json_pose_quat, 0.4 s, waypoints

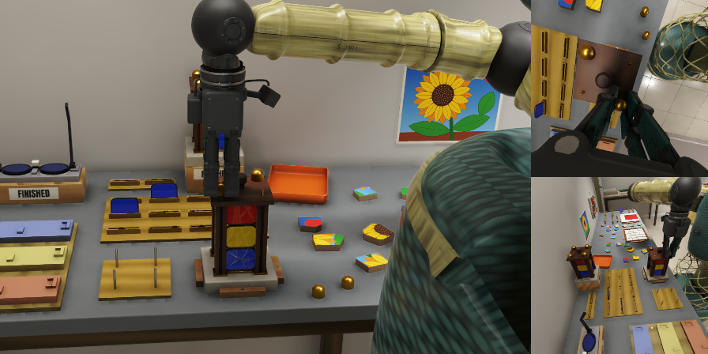R 524 259 980, 0 0 -100, -100 9 0, 16. Base. Camera -481 383 1426, 90 -17 -40, -17 -98 3
{"arm": {"position": [0.524, 0.259, 0.980], "rotation": [0.001, -0.676, 0.737, 0.001], "gripper": 0.016}, "base": [0.000, 0.000, 0.000]}

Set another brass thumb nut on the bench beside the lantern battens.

{"arm": {"position": [0.524, 0.259, 0.997], "rotation": [0.001, -0.675, 0.738, 0.001], "gripper": 0.008}, "base": [0.001, 0.000, 0.000]}
